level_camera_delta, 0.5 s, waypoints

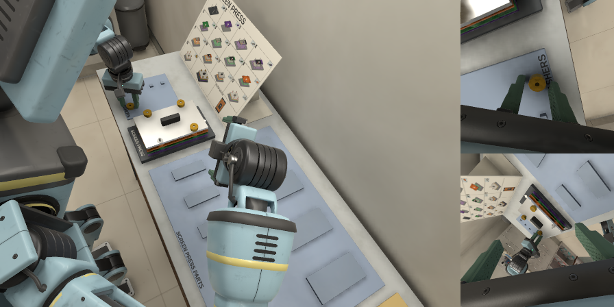R 36 531 364, -22 73 65, -20 62 -76, 110. L -259 761 678, 1 100 0, -100 1 9, 36. Base. Camera 1631, 9 83 55, 99 -10 0

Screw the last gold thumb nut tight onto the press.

R500500500 L500510500500500500500 B500500500
